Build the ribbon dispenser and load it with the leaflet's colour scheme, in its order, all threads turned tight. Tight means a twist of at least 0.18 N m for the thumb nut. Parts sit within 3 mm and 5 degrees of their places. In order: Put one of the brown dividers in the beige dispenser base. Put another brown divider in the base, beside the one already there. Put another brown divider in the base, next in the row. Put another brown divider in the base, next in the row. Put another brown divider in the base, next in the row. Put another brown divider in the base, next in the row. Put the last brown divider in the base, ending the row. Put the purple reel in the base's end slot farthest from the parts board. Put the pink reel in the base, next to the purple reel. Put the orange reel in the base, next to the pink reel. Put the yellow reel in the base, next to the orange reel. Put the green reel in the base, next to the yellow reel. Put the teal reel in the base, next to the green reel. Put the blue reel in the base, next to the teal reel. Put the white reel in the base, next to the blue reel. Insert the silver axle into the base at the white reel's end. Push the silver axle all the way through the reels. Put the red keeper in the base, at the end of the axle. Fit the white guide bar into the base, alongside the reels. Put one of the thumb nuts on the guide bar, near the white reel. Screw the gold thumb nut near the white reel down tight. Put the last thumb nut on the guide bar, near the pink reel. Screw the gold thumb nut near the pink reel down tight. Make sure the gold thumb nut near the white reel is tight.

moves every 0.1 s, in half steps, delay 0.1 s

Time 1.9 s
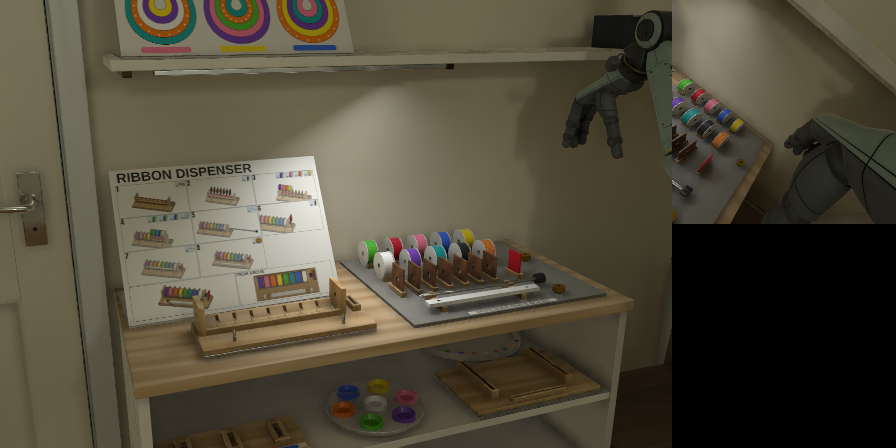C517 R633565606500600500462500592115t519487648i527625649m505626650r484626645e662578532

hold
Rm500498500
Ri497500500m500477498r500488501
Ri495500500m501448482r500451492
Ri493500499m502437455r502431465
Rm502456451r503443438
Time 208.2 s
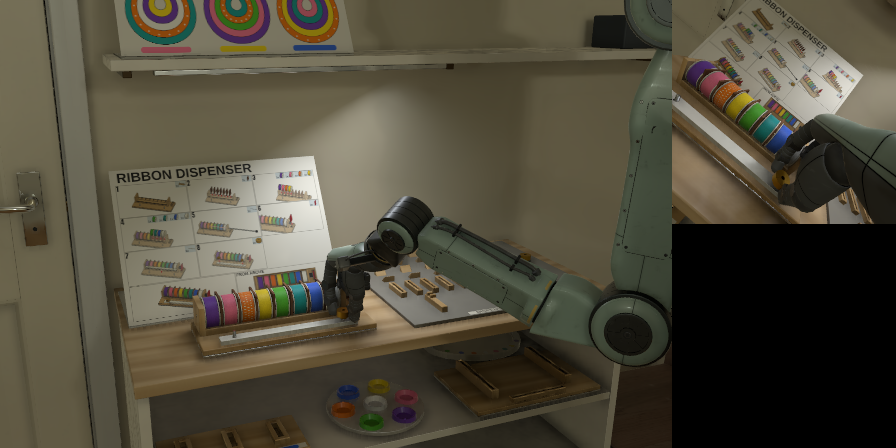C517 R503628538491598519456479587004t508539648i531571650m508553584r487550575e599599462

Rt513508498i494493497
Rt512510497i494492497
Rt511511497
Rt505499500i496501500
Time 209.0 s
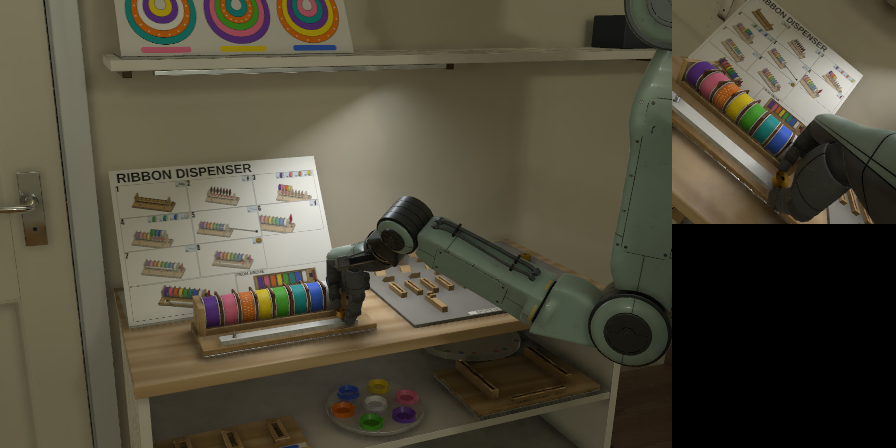C517 R503627538491598519456479587016t518531649i522580650m508553584r487550575e599599462

Rt486505500i514495500
Rt485509500i514492500
Rt491509499i508492499
Rt500510499i500491498
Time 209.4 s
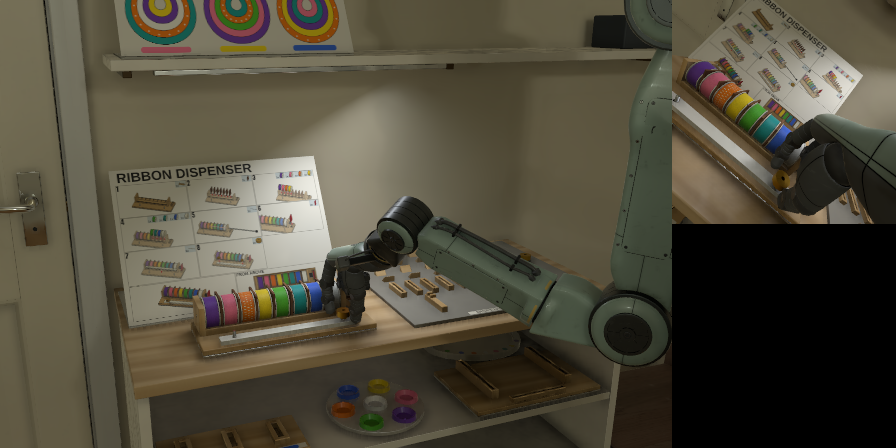C517 R503627538491598519456479587005t502539649i538572650m508553584r487550575e599599462

Rt507511499i495490497
Rt510511499i494489497
Rt510507500i495494499
Rt510506500
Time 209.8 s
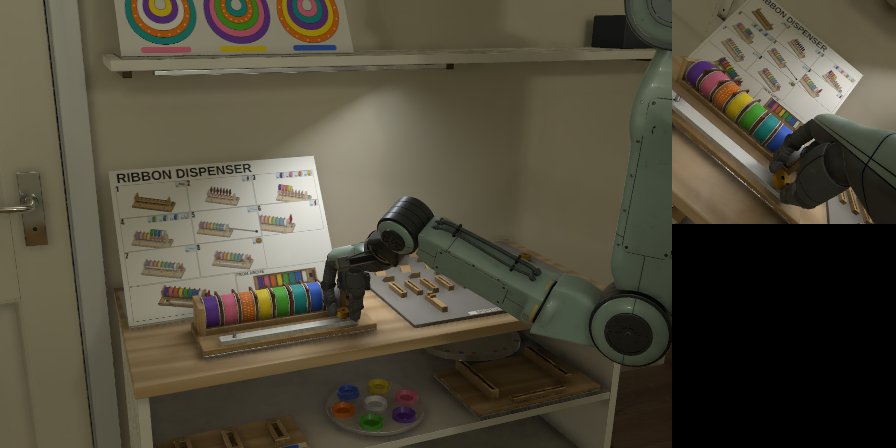C517 R504628538491598519456479587000t504543648i535567649m508553584r487550575e599599462

Rt511506499i495495497
Rt512506498i495495497
Rt513507498i494494497
Rt513508498i493494497
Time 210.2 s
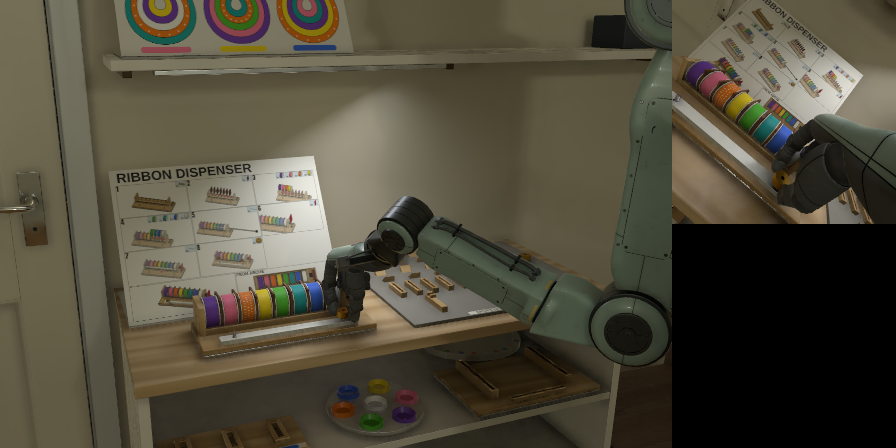C517 R503628538491598519456479587005t509538649i530571650m508553584r487550575e599599462

Rt513509498i494493497
Rt512510497i495491497
Ri497490497
Rt504498500i498502500
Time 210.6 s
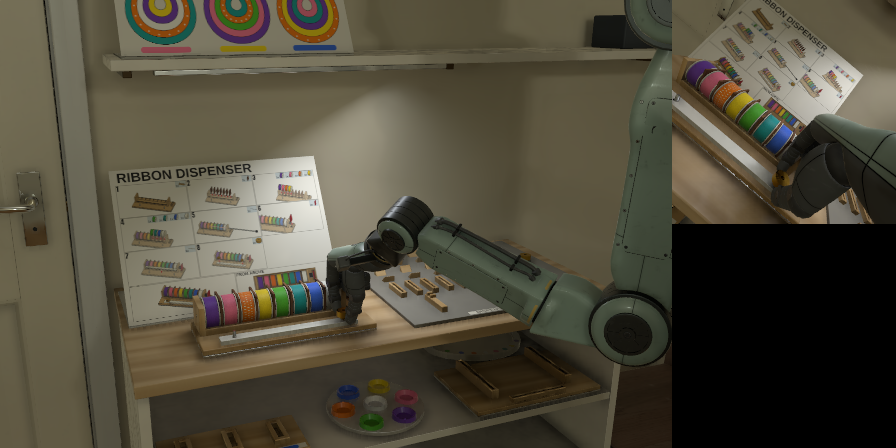C517 R504628538491598519456479587010t518536649i522575650m508553584r487550575e599599462

Rt502495500i500505500
Rt500496500
Rt494498500i506502500
Rt487503500i512497500
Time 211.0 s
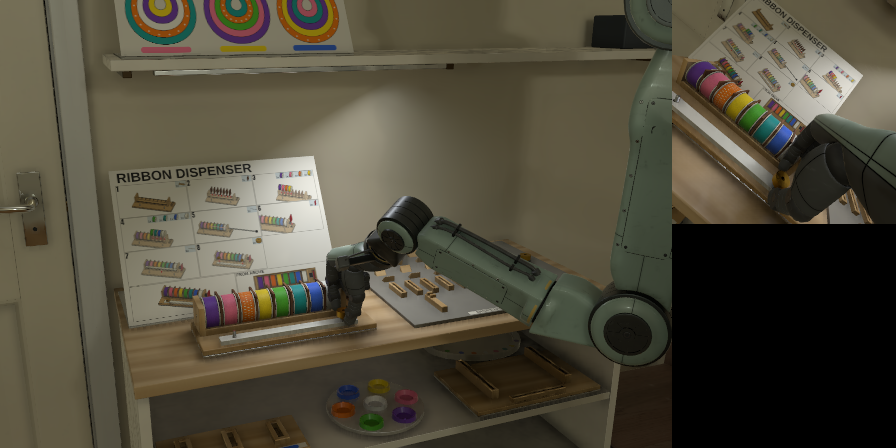C517 R503627538491598519456479587016t517531649i523580650m508553584r487550575e599599462

Rt484508500i515493500
Rt488509499i510492499
Rt497509499i503492499
Rt505510499i496490498
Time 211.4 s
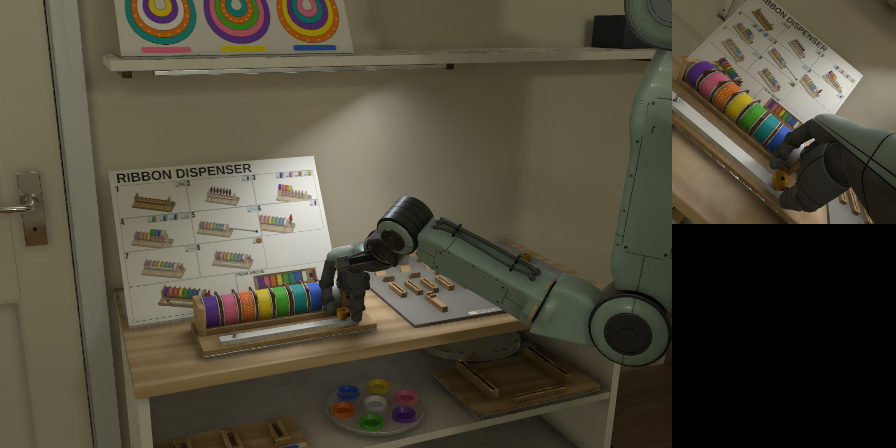C517 R503627538491598519456479587003t501540648i538571650m508553584r487550575e599599462

Rt509511499i494489497
Rt510507500i495493498
Rt510506500i496494498
Rt511506500i496495498
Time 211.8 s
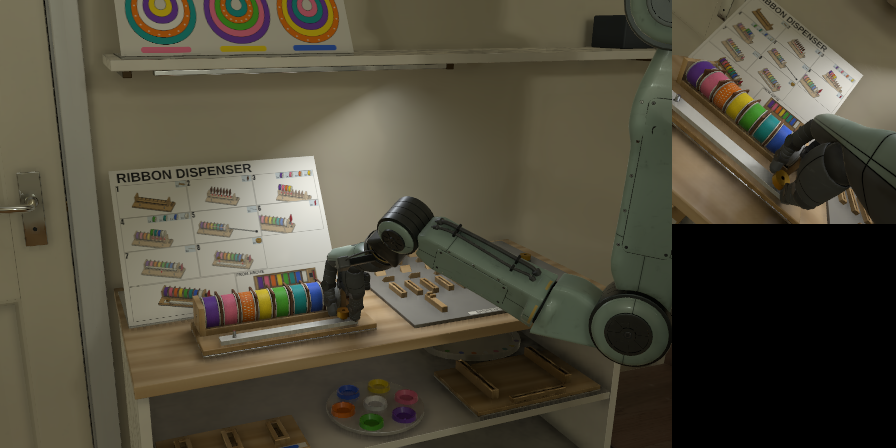C517 R503627538491598519456479587000t505542649i534568650m508553584r487550575e599599462

Rt511506499i495495497
Rt512507498i494494497
Rt513507498i493494497
Rt513508497i494493497
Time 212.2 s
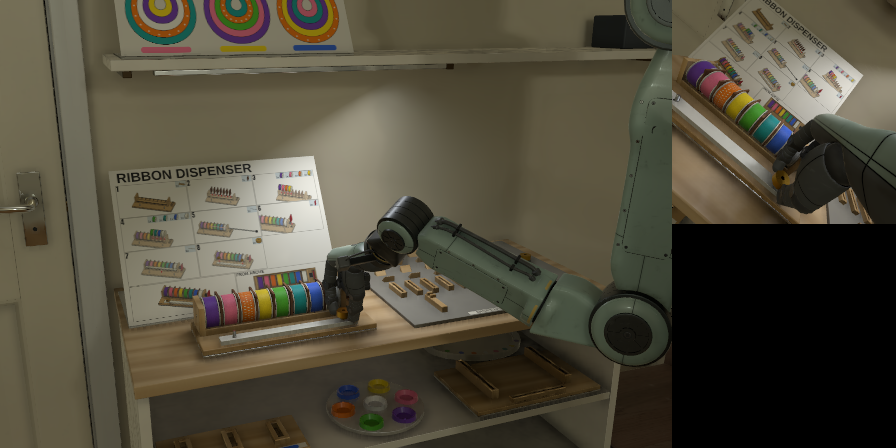C517 R503628538491598519456479587006t510538649i528573650m508553584r487550575e599599462

R500500500t513510497i495492497
Ri497490497
Rt505499500i497501500
Rt503496500i499504500
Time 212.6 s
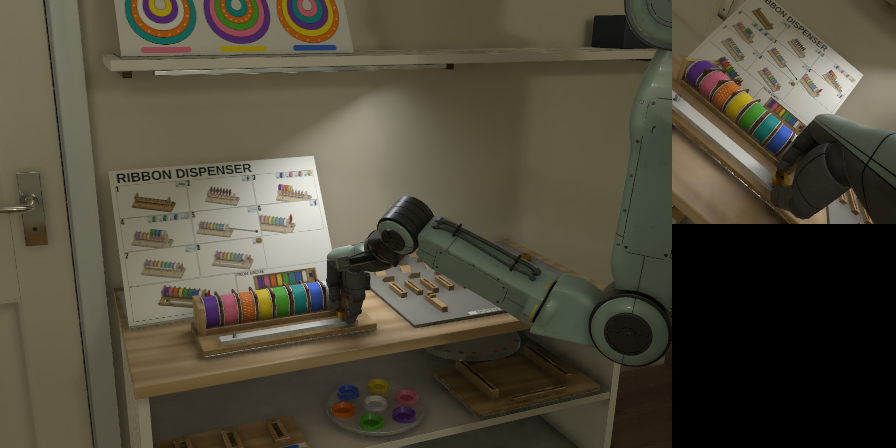C517 R504628538491598519456479587010t517536649i522575650m508553584r487550575e599599462

Rt502495500i500505500
Rt497497500i504503500
Rt489501500i509499500
Rt484506500i514494500
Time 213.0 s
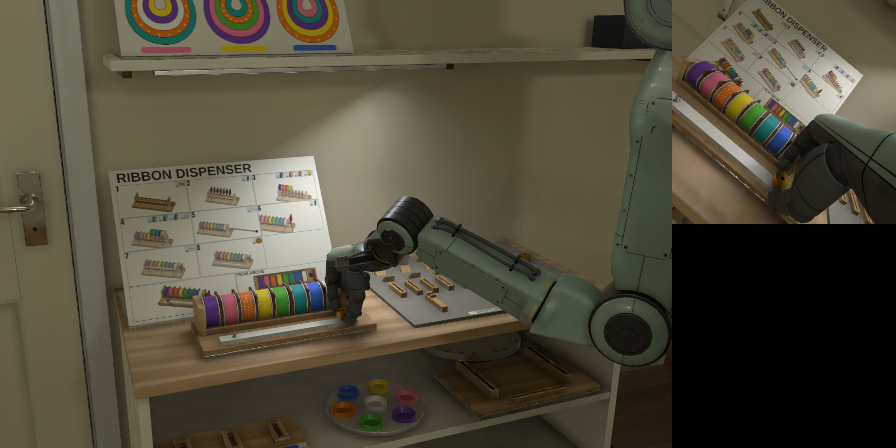C517 R503627538491598519456479587016t515531649i526579650m508553584r487550575e599599462

Rt485509500i513492500
Rt493509500i506492499
Rt503510499i499491498
Rt509511499i494489497
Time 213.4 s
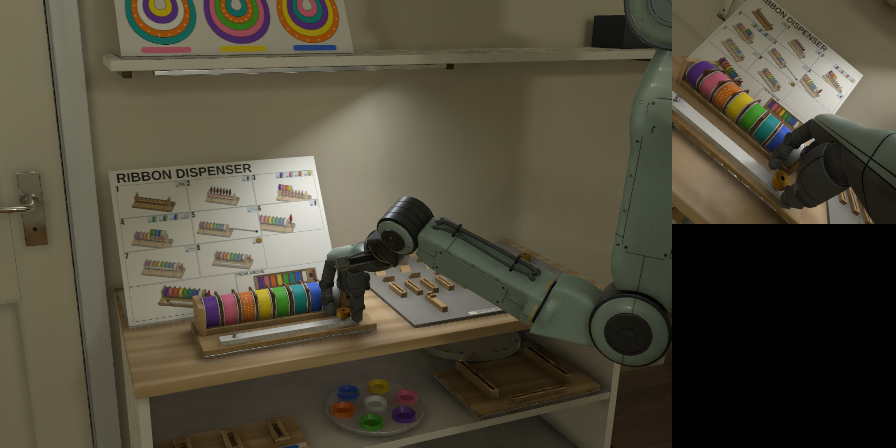C517 R503628538491598519456479587003t501540649i538570650m508553584r487550575e599599462

Rt509511498i494490497
Rt510506500i496494498
Rt511505500i496494498
Rt512505499i495495497
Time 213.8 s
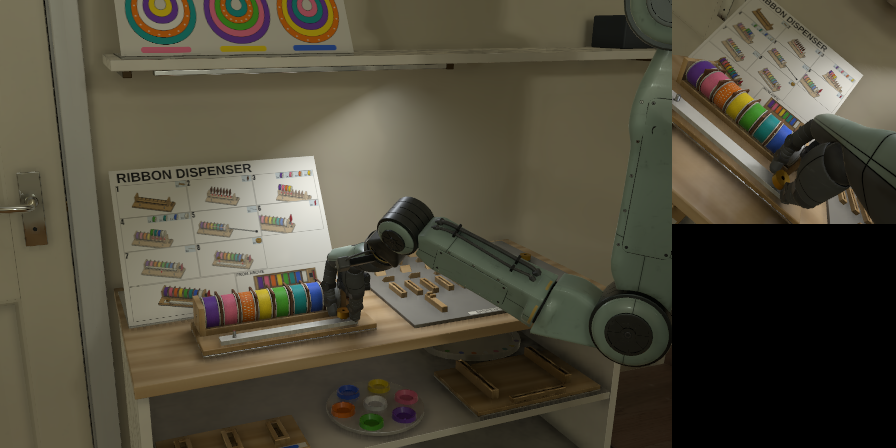C517 R503628538491598519456479587000t505542649i534568650m508553584r487550575e599599462

Rt512506498i494495497
Rt512507498i493494497
Rt513508498i494493497
Rt512509497i494492497
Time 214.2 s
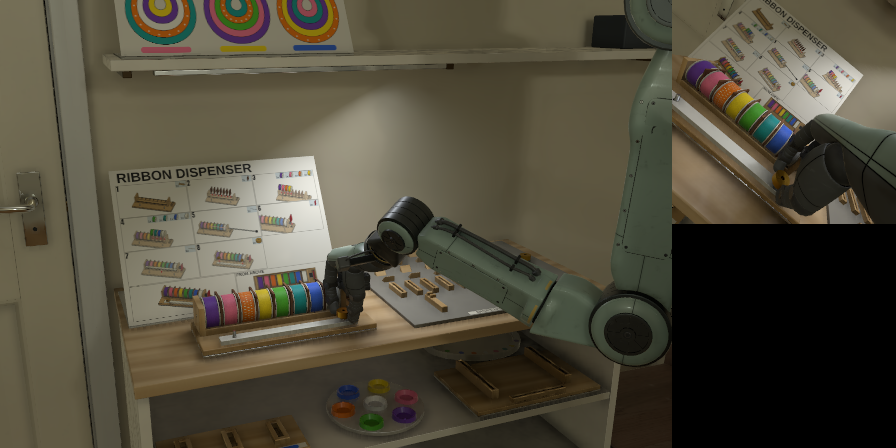C517 R503628538491598519456479587007t511537649i527573650m508553584r487550575e599599462

Rt512510497i496491497
Rt510511497
Rt504498500i498503500
Rt502495500i499505500
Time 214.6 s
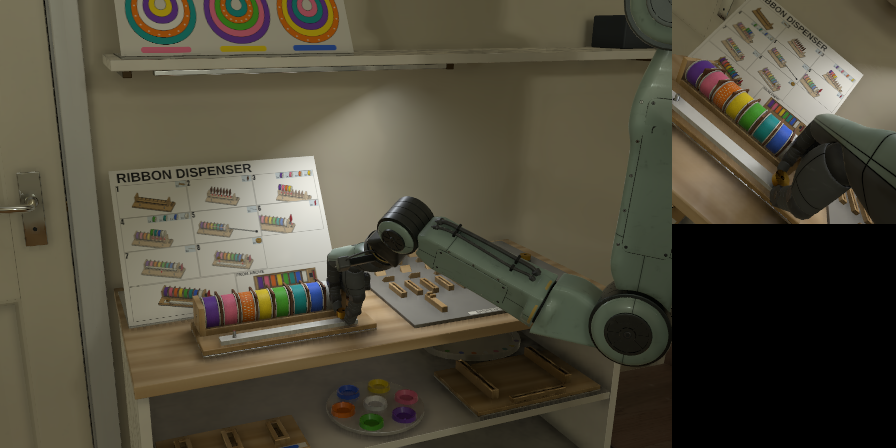C517 R504628538491598519456479587011t518535649i522576650m508553584r487550575e599599462

Rt499496500i501505500
Rt492499500i507502500
Rt486504500i513497500
Rt485508500i515492500
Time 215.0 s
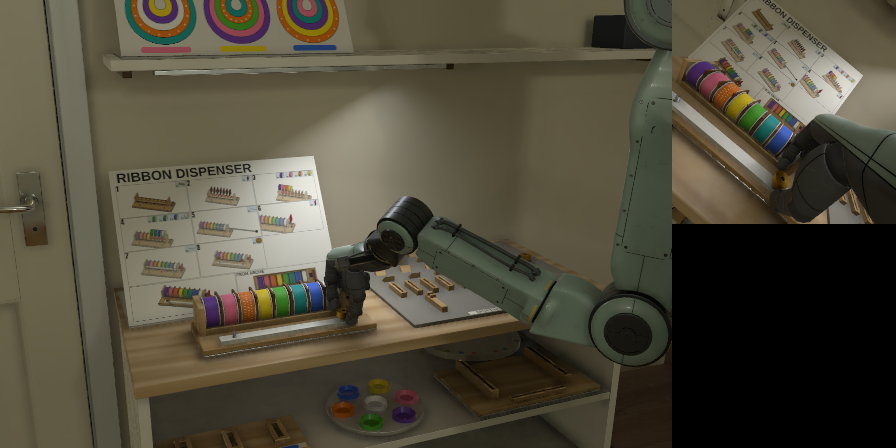C517 R503627538491598519456479587015t511532649i529579650m508553584r487550575e599599462

Rt490509500i510491500
Rt499509500i502491499
Rt506511499i495490497
Rt509511499i493489497
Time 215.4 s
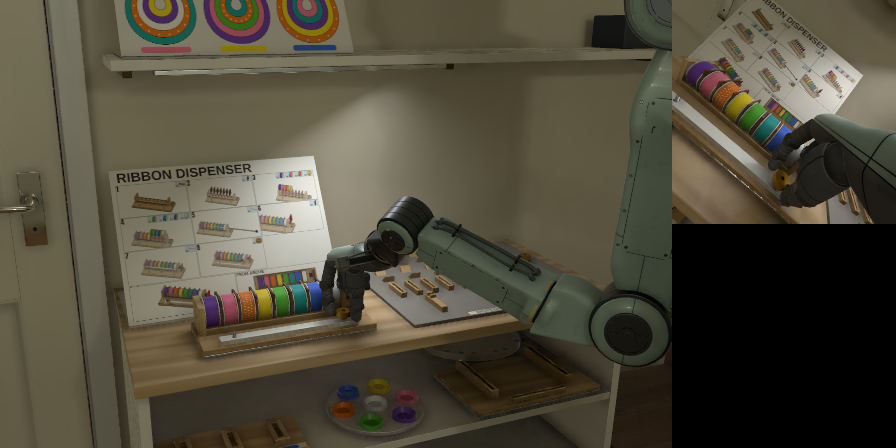C517 R503628538491598519456479587000t503542649i536567649m508553584r487550575e599599462

Rt510507499i495494498
hold
Rt511506499i495495497
Rt512506499i495495497
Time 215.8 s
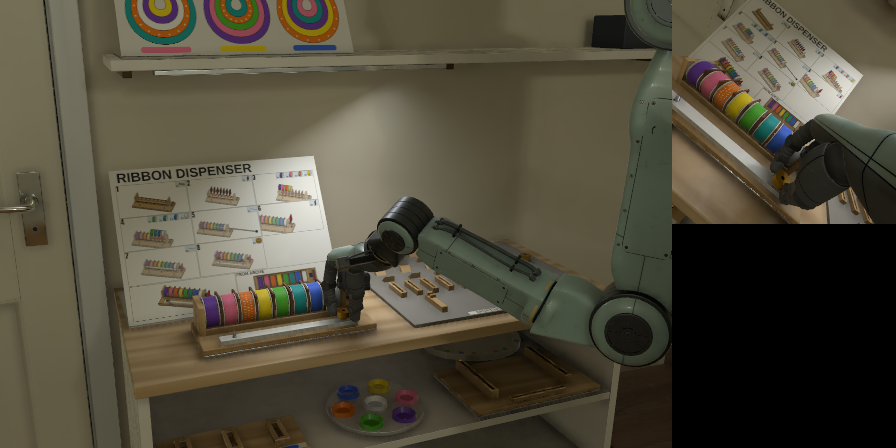C517 R503628538491598519456479587001t505541649i534568650m508553584r487550575e599599462

Rt513507498i494494497
Rt513508497i494493497
Rt512509497i493492497
Rt511510497
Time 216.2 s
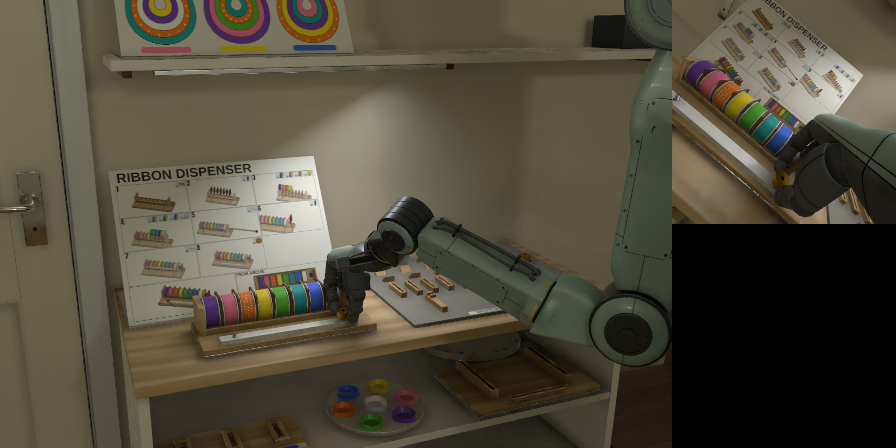C517 R504628538491598519456479587008t513536649i526574650m508553584r487550575e599599462

Rt510511497i497490497
Rt504499500i497502500
Rt503496500i499505500
Rt501496500i500505500
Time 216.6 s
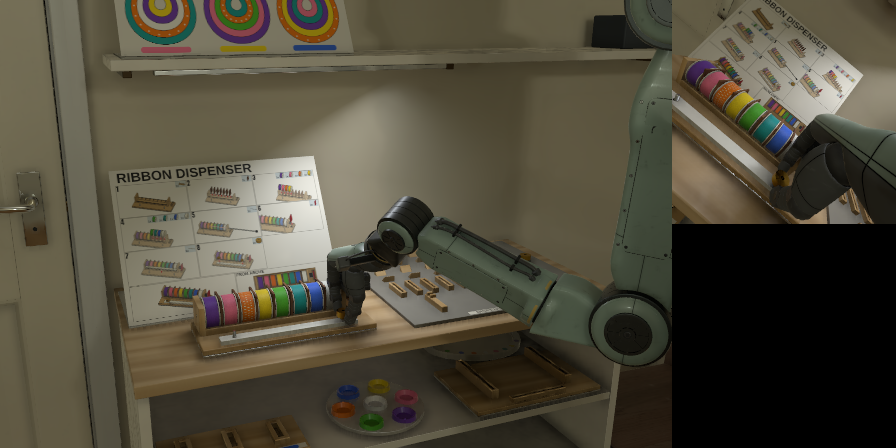C517 R503628538491598519456479587013t519533649i521577650m508553584r487550575e599599462

Rt496498500i505503500
Rt488502500i511498500
Rt484506500i515494500
Rt486509500i512492500
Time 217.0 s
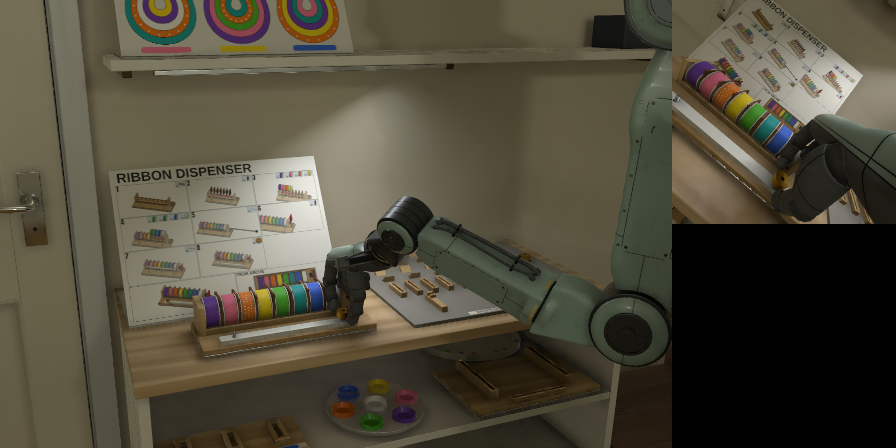C517 R503627538491598519456479587014t510533649i530578650m508553584r487550575e599599462

Rt495509500i505492499
Rt504510499i497490498
Rt510511499i494489497
Rt511507500i495492498
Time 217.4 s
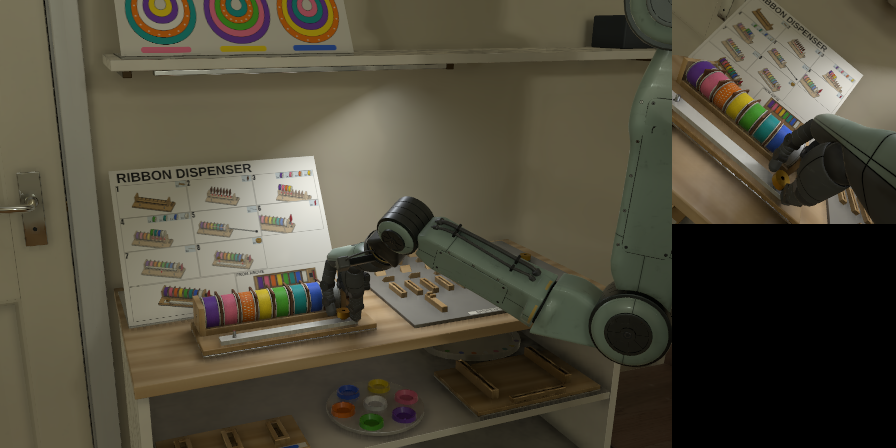C517 R503628538491598519456479587000t503543649i536567649m508553584r487550575e599599462

Rt510506500i496494498
Rt510506499i495494497
Rt511506498i495494497
Rt512507498i494494497
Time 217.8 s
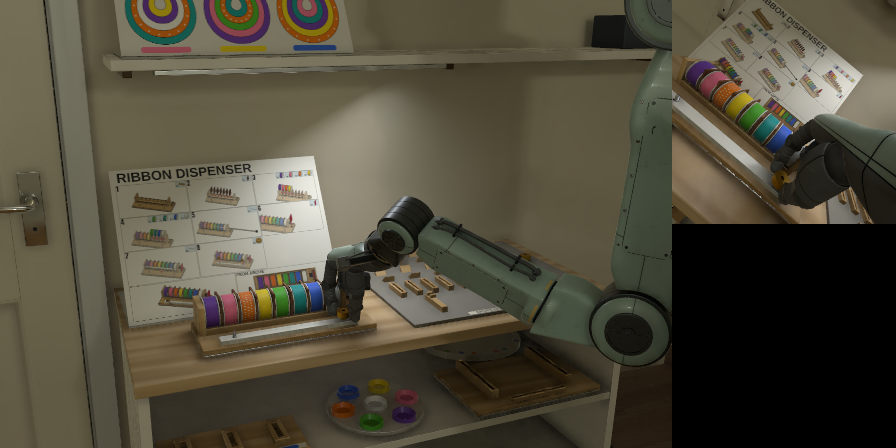C517 R504628538491598519456479587001t506541649i533569650m508553584r487550575e599599462

Rt513507498i494494497
Rt513508498i493493497
Rt512509497i494492497
Rt511511497i496491497
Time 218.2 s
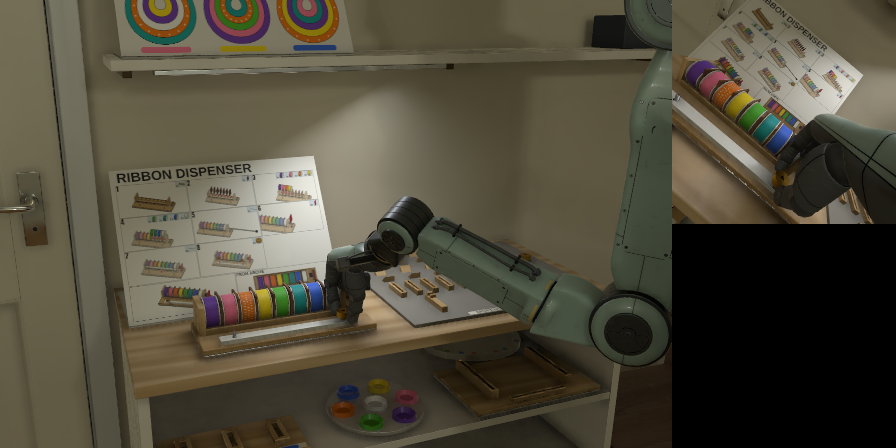C517 R504628538491598519456479587008t513537649i525574650m508553584r487550575e599599462

Rt505499500i497501500
Rt503497500i498504500
Rt502495500i499505500
Rt498497499i502503499
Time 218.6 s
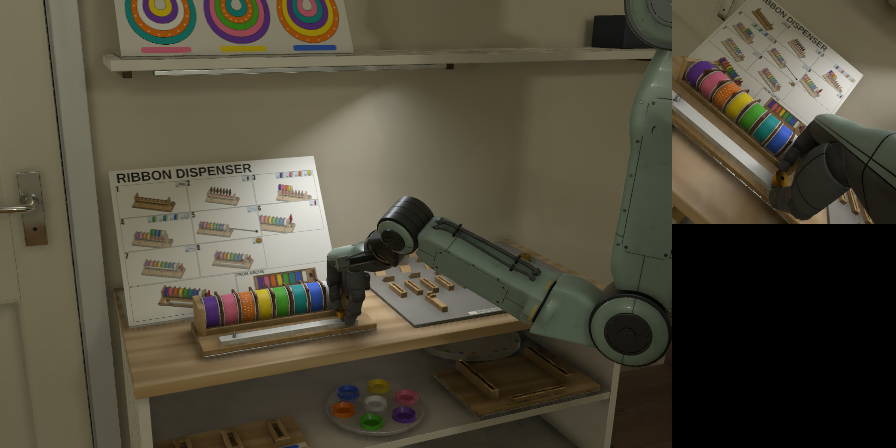C517 R503628538491598519456479587013t518533649i521578650m508553584r487550575e599599462

R500502500t491500500i509500500
Rt485505500i514496500
Rt485509500i514492500
Rt492509500i508492500
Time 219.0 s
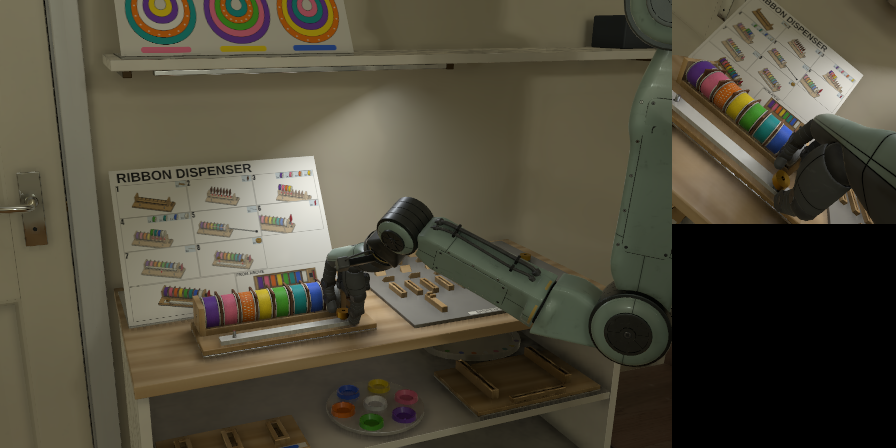C517 R503628538491598519456479587012t506534649i533577650m508553584r487550575e599599462

Rt501510500i501491499
Rt508511499i495489497
Rt510511499i494489497
Rt510507500i495494498
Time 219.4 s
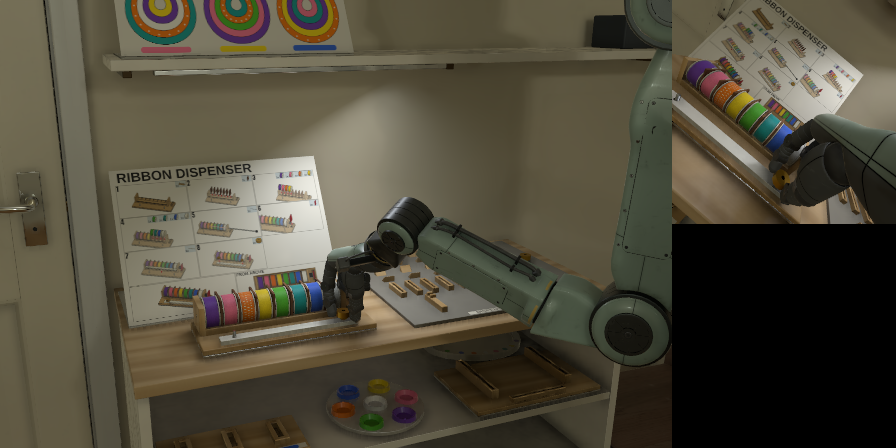C517 R504628538491598519456479587000t503543649i536567649m508553584r487550575e599599462

Rt510506500
Rt511506499i495495497
Rt512506498i494495497
Rt513507498i493494497
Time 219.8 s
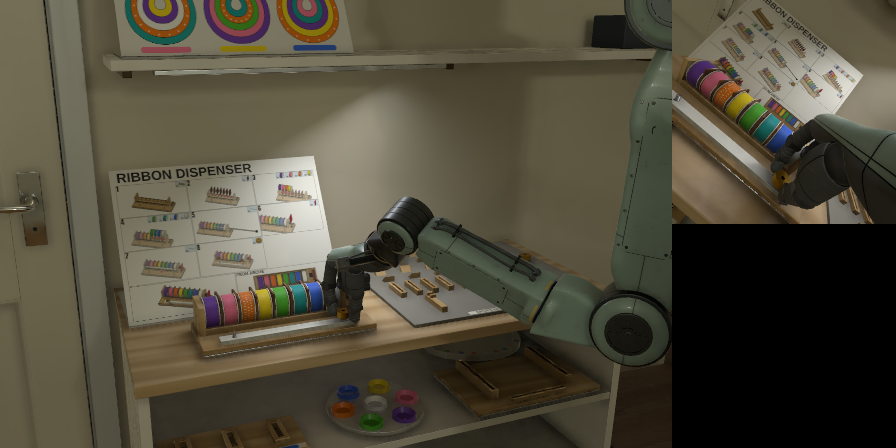C517 R503628538491598519456479587002t506540649i533570650m508553584r487550575e599599462

Rt513508497i494493497
Rt512509497i494492497
Rt511510497i495491497
Rt510511497
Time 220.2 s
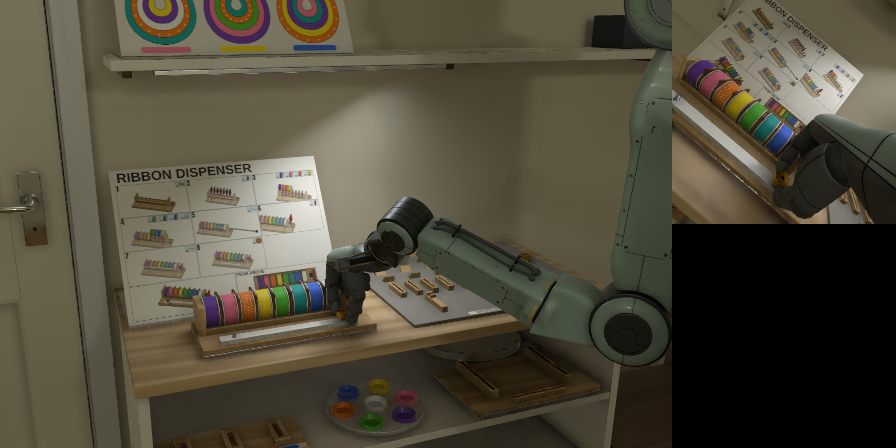C517 R503628538491598519456479587009t515536649i523574650m508553584r487550575e599599462

Rt504498500i498502500
Rt502496500i500505500
Rt500496500i501505500
Rt494498500i506502500
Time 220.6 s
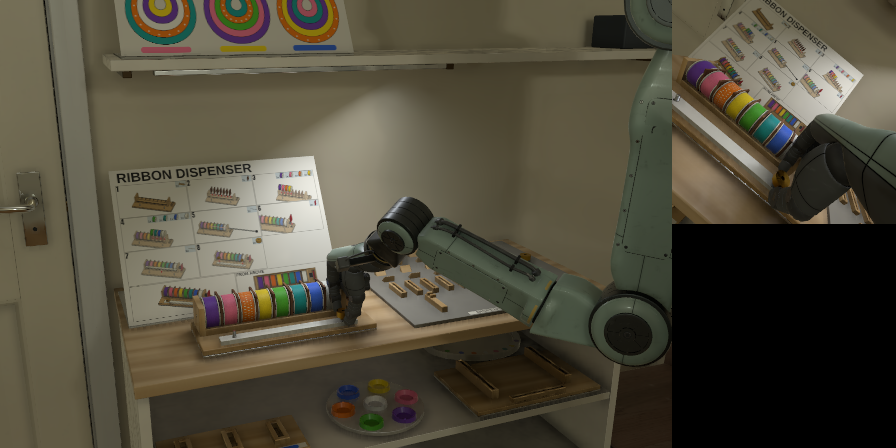C517 R503628538491598519456479587014t519532649i521578650m508553584r487550575e599599462

Rt487503500i512498500
Rt484507500i515493500
Rt488509499i511491499
Rt497509500i504491499
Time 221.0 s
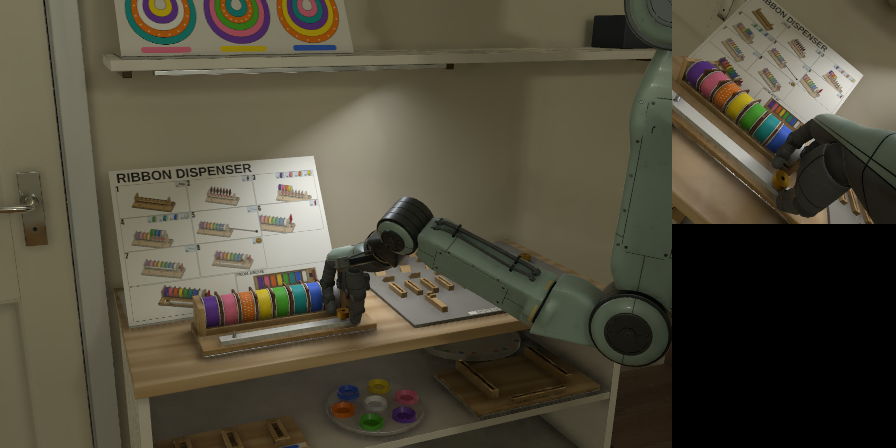C517 R503628538491598519456479587007t502537649i537573650m508553584r487550575e599599462

Rt505511500i496490498
Rt509511499i493489497
Rt511507500i495493498
Ri496495498
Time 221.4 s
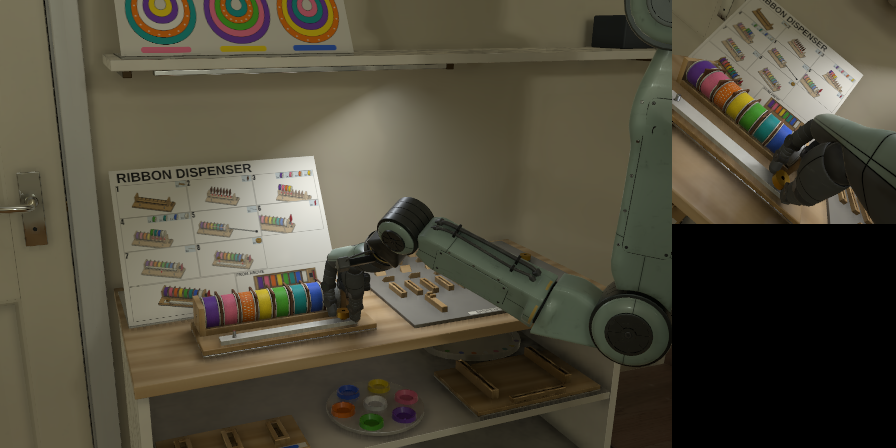C517 R503628538491598519456479587000t504542649i535567650m508553584r487550575e599599462

Rt511506499i496495497
Rt512506498i495495497
Rt512507498i494494497
Rt513507498i493494497
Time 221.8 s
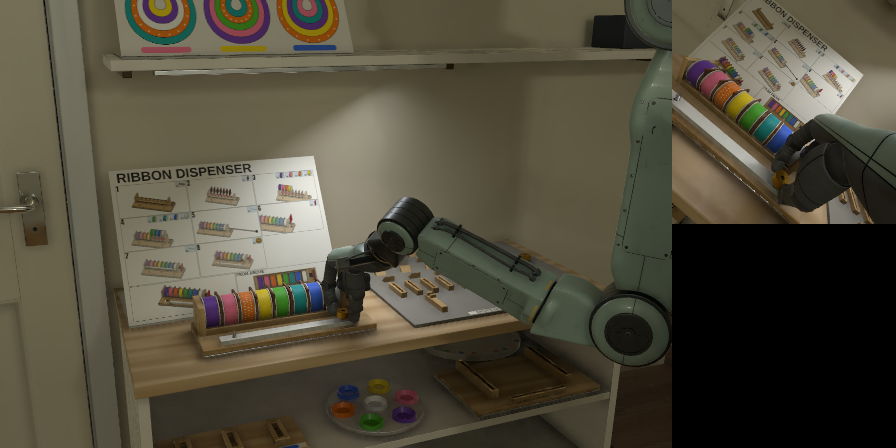C517 R503628538491598519456479587004t508539649i531571650m508553584r487550575e599599462

Rt513509497i494493497
Rt512510497i494492497
Rt510511497
Rt505499500i497501500
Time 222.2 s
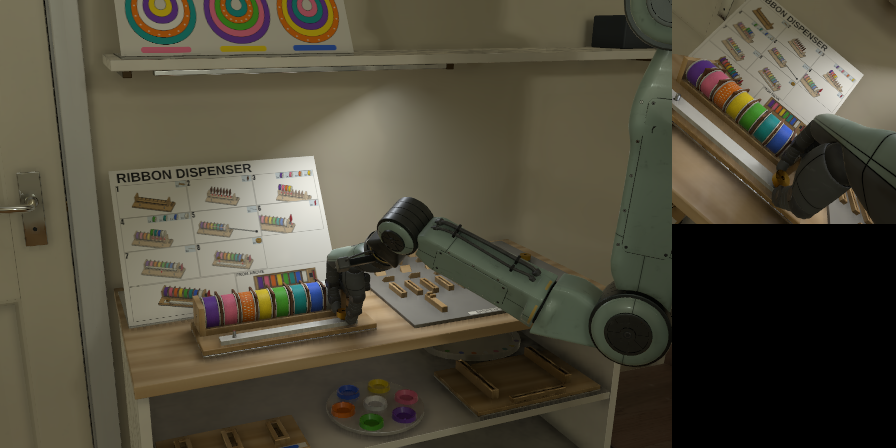C517 R503628538491598519456479587009t516536649i523575650m508553584r487550575e599599462

Rt503496500i499504500
Rt502496500i500505500
Rt497497500i504503500
Rt490501500i510499500
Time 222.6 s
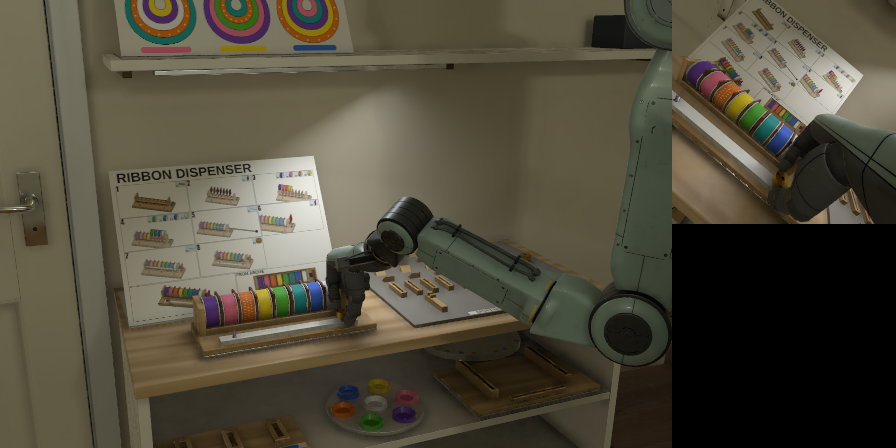C517 R503628538491598519456479587015t519532649i521579650m508553584r487550575e599599462

Rt484506500i514494500
Rt485509500i513492500
Rt493509499i506492499
Rt503510499i499491498
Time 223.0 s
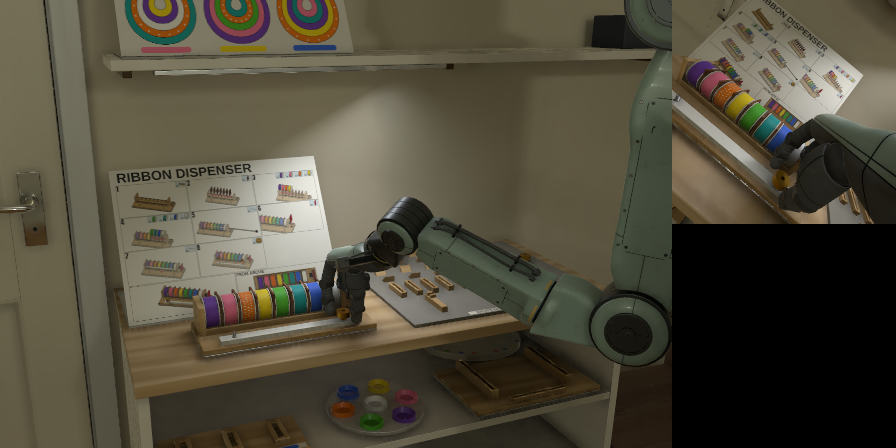C517 R503628538491598519456479587007t501538649i538573650m508553584r487550575e599599462

Rt508511499i494489497
Rt509510499i494490497
Rt510506500i496494498
Rt511506500i496495498
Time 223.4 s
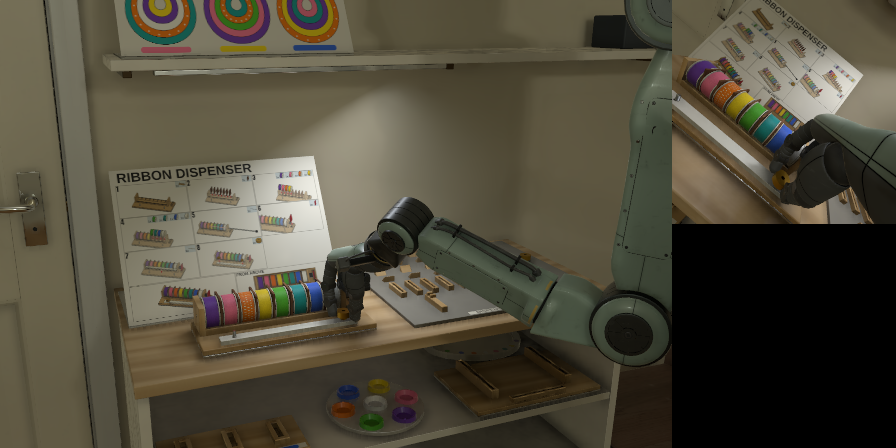C517 R503628538491598519456479587000t503543648i535567649m508553584r487550575e599599462

Rt512506499i495495498
Rt512506498i494495497
Rt513507498i493494497
Rt513508498i493493497
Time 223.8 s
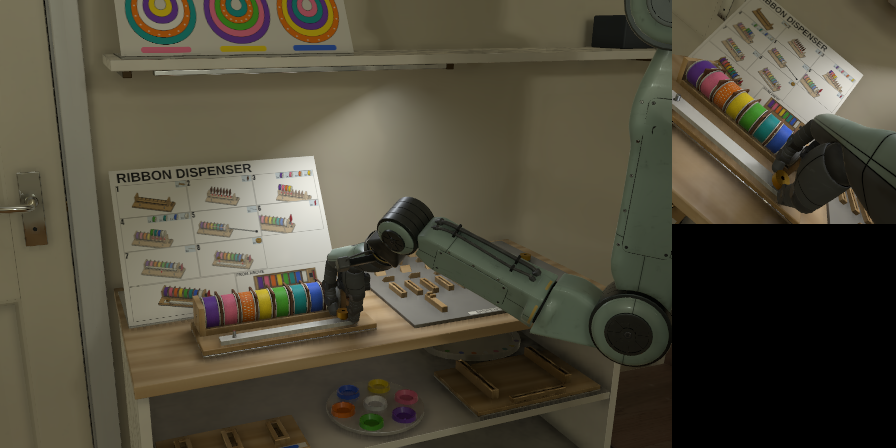C517 R503628538491598519456479587005t509538649i529572650m508553584r487550575e599599462

Rt513509497i494492497
Rt512511497i496491497
hold
Rt503498500i498503500
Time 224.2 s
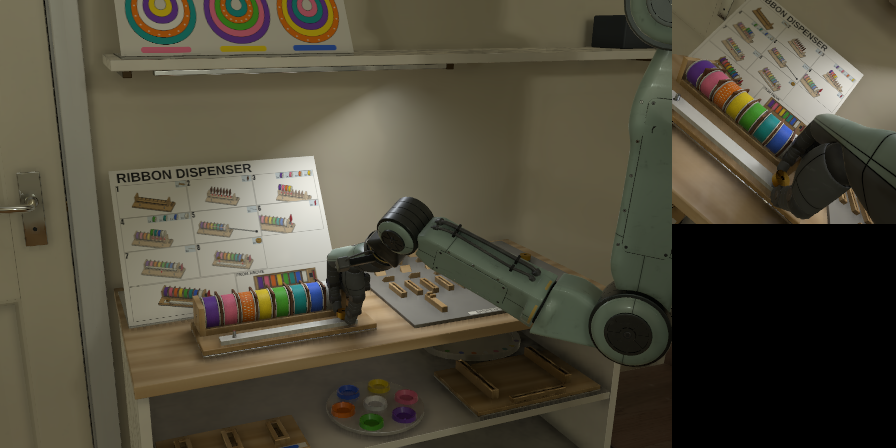C517 R503628538491598519456479587009t517536649i522575650m508553584r487550575e599599462

Rt501495500i499505500
Rt499496500i502504500
Rt493499500i508501500
Rt486504500i513497500
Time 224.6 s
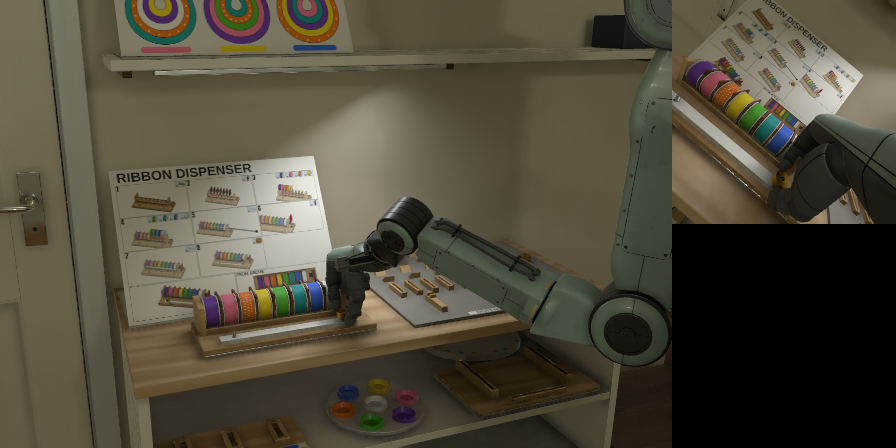C517 R503628538491598519456479587016t518532649i522579650m508553584r487550575e599599462

Rt484508500i514493500
Rt490509499i510492499
Rt499509499i502491498
Rt507510499i496490498
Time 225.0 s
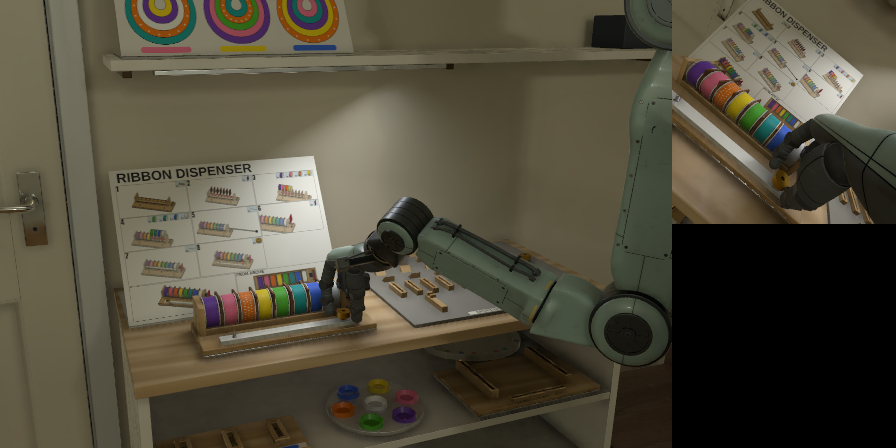C517 R503628538491598519456479587004t501540649i538572650m508553584r487550575e599599462

Rt509511499i493489497
Rt510507500i495494499
Rt510506500
Rt511506499i495495497
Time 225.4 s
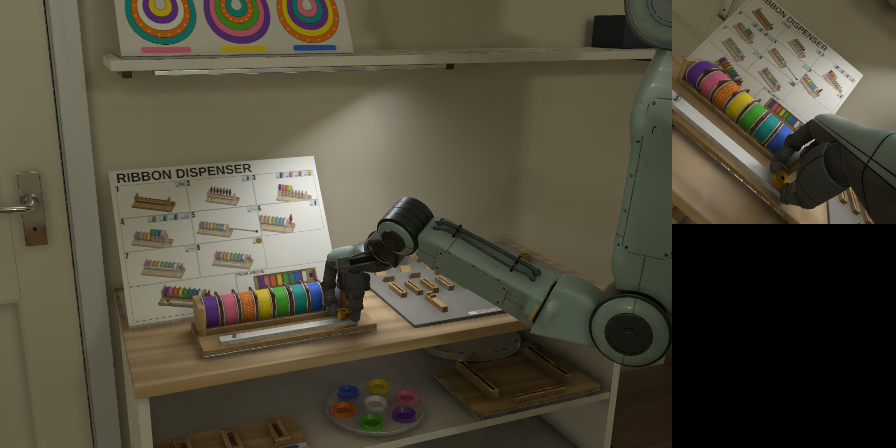C517 R503628538491598519456479587000t504542649i534568650m508553584r487550575e599599462

Rt512506499i495495497
Rt512507498i494494497
Rt513508498i494493497
Rt513509497i494493497
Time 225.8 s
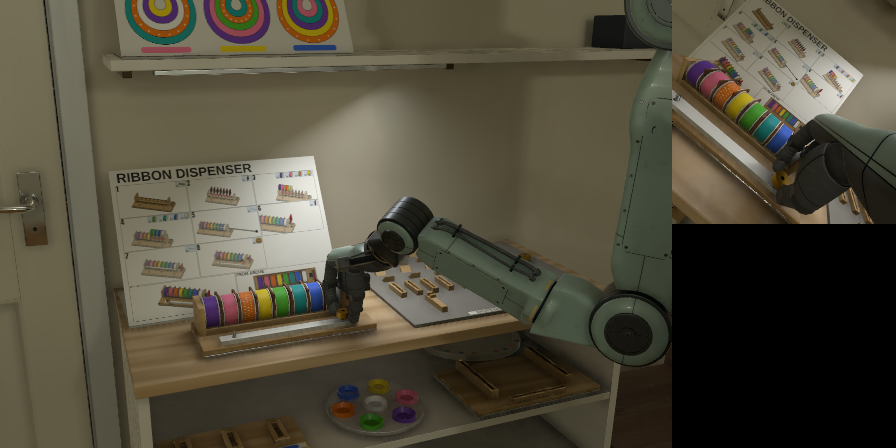C517 R503628538491598519456479587006t510538649i528573650m508553584r487550575e599599462

Rt512510497i494491497
Rt510511497
Rt504499500i497502500
Rt502496500i499504500
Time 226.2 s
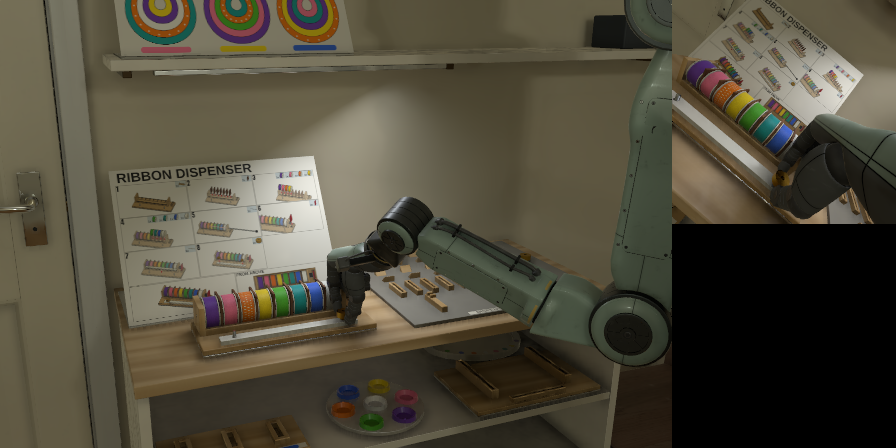C517 R503628538491598519456479587010t518535649i521576650m508553584r487550575e599599462

Rt501495500i501505500
Rt496498500i505503500
Rt489502500i511499500
Rt485507500i515493500
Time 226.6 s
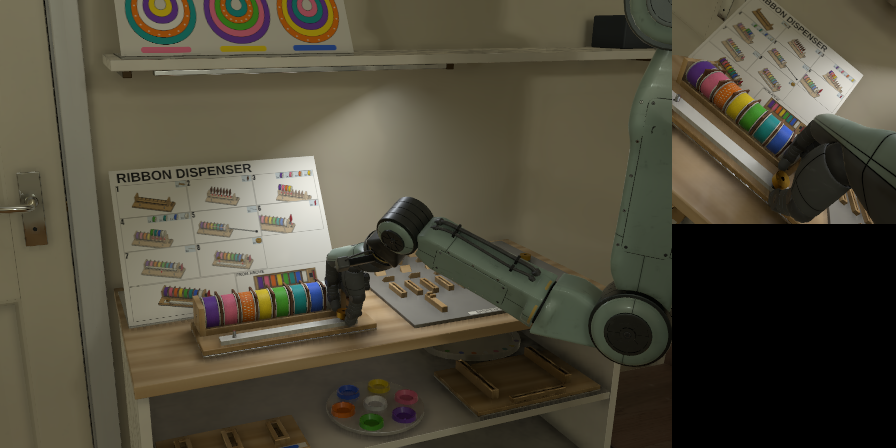C517 R503628538491598519456479587016t516531649i524580650m508553584r487550575e599599462

Rt487509499i513491499
Rt495509500i505491499
Rt503510499i497491498
Rt508511499i493489497
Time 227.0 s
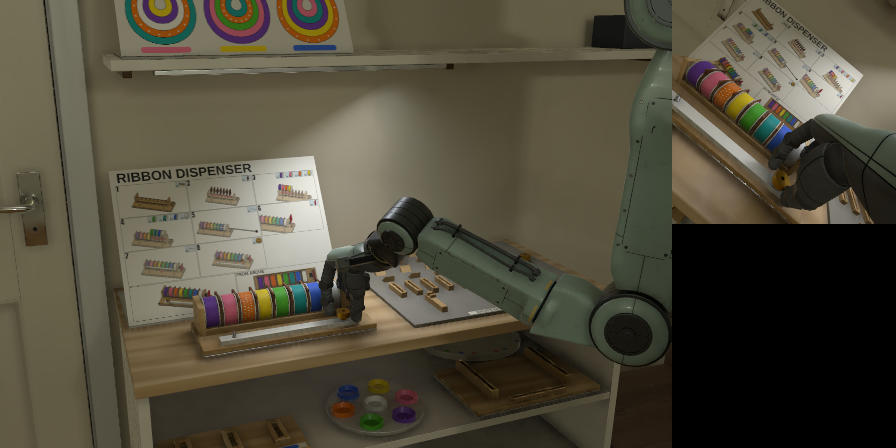C517 R503628538491598519456479587000t502542649i537568649m508553584r487550575e599599462

Rt511507500i495493498
Rt510506500i496494498
Rt511506499i496495498
Rt511506498i495495497
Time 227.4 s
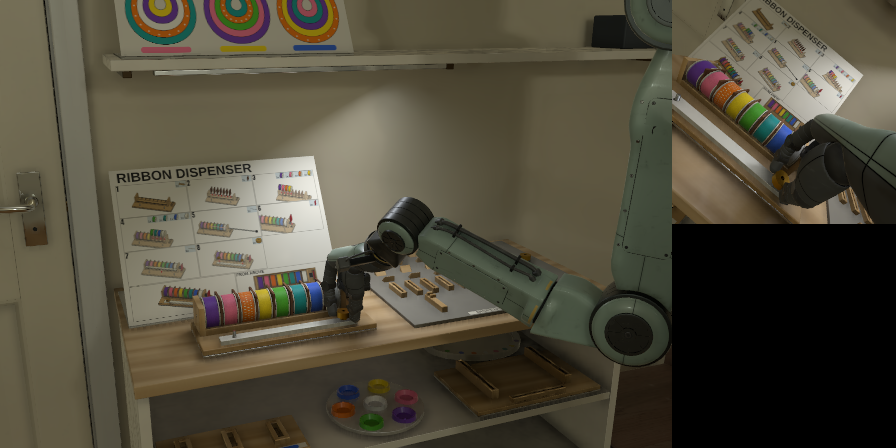C517 R503628538491598519456479587001t505541649i534568650m508553584r487550575e599599462

Rt512507498i494495497
Rt512507498i493494497
Rt513508498i494493497
Rt512510497i494492497
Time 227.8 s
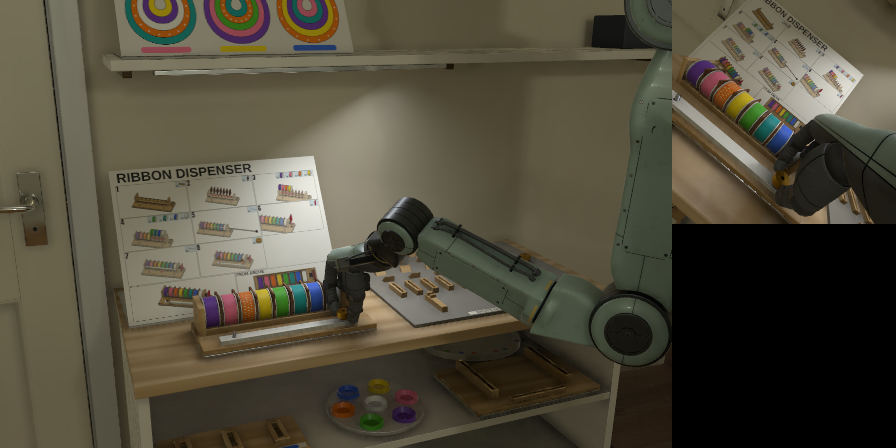C517 R503628538491598519456479587007t512537649i526574650m508553584r487550575e599599462

Rt511511497
Rt505499500i496501500
Rt503497500i499503500
Rt502495500i500505500
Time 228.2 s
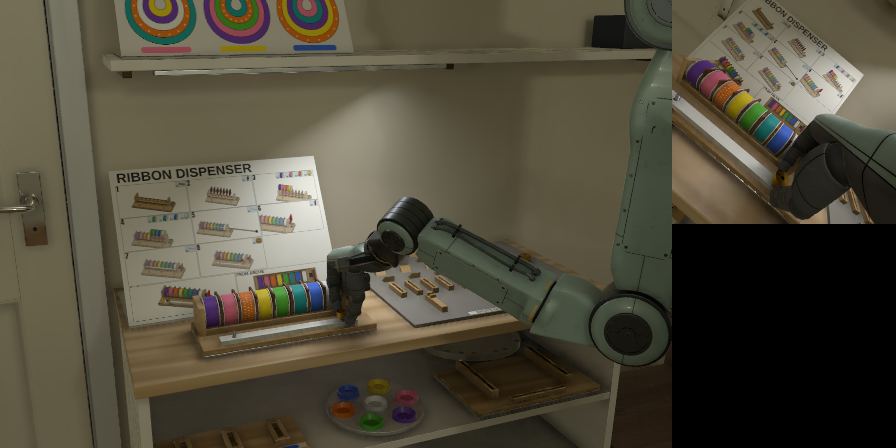C517 R503628538491598519456479587012t518534649i521577650m508553584r487550575e599599462

Rt498497500i503504500
Rt491500500i508501500
Rt485505500i513495500
Rt485509500i514492500
